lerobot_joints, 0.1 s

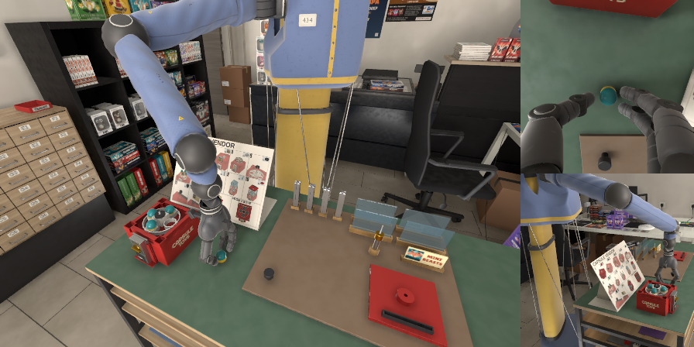R joints 77 44 -110 86 -61 -7 -25, 761 -362 41, -1 1 -100, -91 41 1, 40, tips 0 -32 176, 15 31 178, -15 31 178. Torso joints 919. Base. Camera 1244 -208 650, -84 -4 -55, -3 100 -2
{"j1.pos": 77.1, "j2.pos": 44.4, "j3.pos": -110.0, "j4.pos": 85.8, "j5.pos": -60.7, "j6.pos": -6.7, "j7.pos": -24.6, "grip.pos": 26, "thumb_x.pos": 0.0, "thumb_y.pos": -32.1, "thumb_z.pos": 176.3, "index_x.pos": 15.2, "index_y.pos": 30.6, "index_z.pos": 177.8, "middle_x.pos": -15.2, "middle_y.pos": 30.7, "middle_z.pos": 178.1, "t1.pos": 919.1, "forward.pos": 0.0, "left.pos": 0.0, "turn_left.pos": 0.0}

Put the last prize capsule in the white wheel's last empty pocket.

{"j1.pos": 76.7, "j2.pos": 44.4, "j3.pos": -110.1, "j4.pos": 85.5, "j5.pos": -60.2, "j6.pos": -7.1, "j7.pos": -24.9, "grip.pos": 26, "thumb_x.pos": 0.0, "thumb_y.pos": -30.6, "thumb_z.pos": 176.2, "index_x.pos": 15.2, "index_y.pos": 28.7, "index_z.pos": 177.8, "middle_x.pos": -15.2, "middle_y.pos": 28.7, "middle_z.pos": 178.1, "t1.pos": 919.2, "forward.pos": 0.0, "left.pos": 0.0, "turn_left.pos": 0.0}
